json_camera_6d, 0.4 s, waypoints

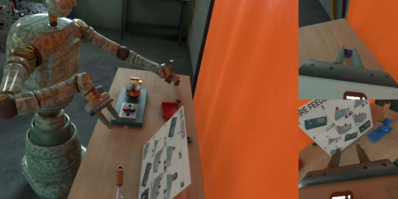R -143 94 1070, 63 77 0, -52 43 -74, 48. L 186 -129 1780, 51 22 83, 72 43 -55, 23. Base. Camera 886, 9 -84 -54
{"right": {"position": [-0.143, 0.094, 1.070], "rotation": [0.575, -0.465, -0.673, -0.519, 0.428, -0.740], "gripper": 0.048}, "left": {"position": [0.186, -0.129, 1.780], "rotation": [0.476, -0.877, -0.061, 0.717, 0.427, -0.550], "gripper": 0.023}, "base": [0.000, 0.000, 0.000]}

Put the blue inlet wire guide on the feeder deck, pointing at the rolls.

{"right": {"position": [-0.144, 0.093, 1.070], "rotation": [0.575, -0.466, -0.673, -0.519, 0.428, -0.740], "gripper": 0.048}, "left": {"position": [0.175, -0.153, 1.765], "rotation": [0.474, -0.879, -0.060, 0.719, 0.425, -0.549], "gripper": 0.013}, "base": [0.000, 0.000, 0.000]}
